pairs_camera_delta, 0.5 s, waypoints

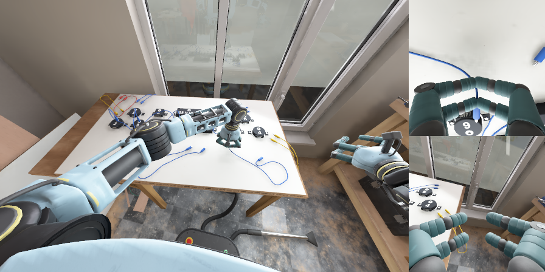R 476 15 449, 19 -47 86, 96 -11 -27, 26, tips 19 -21 109, 19 21 109, -19 21 109, -19 -21 109. L 114 45 672, 0 63 77, -96 -22 18, 0, tips 19 2 108, 19 -7 106, -19 -6 107, -19 6 107. Base. Head 12 50. Camera 589, 0 -64 -77

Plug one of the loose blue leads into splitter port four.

R: position x=+0 y=+0 z=+0 grip=-1 thumb thumb_x=+0 thumb_y=+1 thumb_z=+0 index index_x=+0 index_y=+0 index_z=+0 middle middle_x=+0 middle_y=+0 middle_z=+0 ring ring_x=+0 ring_y=+0 ring_z=+0 | L: position x=+0 y=-7 z=-9 rotation rx=-0.2 ry=+0.0 rz=+0.1 thumb thumb_x=+0 thumb_y=-12 thumb_z=-11 index index_x=+0 index_y=+15 index_z=-12 middle middle_x=+0 middle_y=+15 middle_z=-15 ring ring_x=+0 ring_y=-16 ring_z=-14 | base forward=+0 left=+0 turn_left=+0.0
